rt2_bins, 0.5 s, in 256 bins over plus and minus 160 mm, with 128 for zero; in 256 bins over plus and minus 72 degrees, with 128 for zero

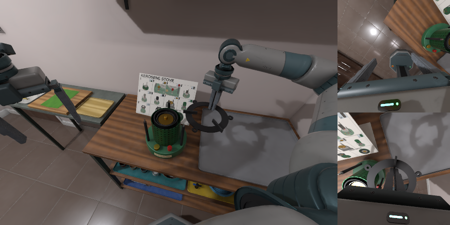R 483 -406 276, 0 0 -100, -87 -50 0, 6. L 483 204 396, 0 0 -100, 20 -98 0, 128. Base. Camera 131 -33 689, 67 -27 -70, -37 -93 0

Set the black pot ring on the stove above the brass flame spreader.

0 165 212 138 128 127 95 255 128 128 128 128 128 128 0 128 128 128
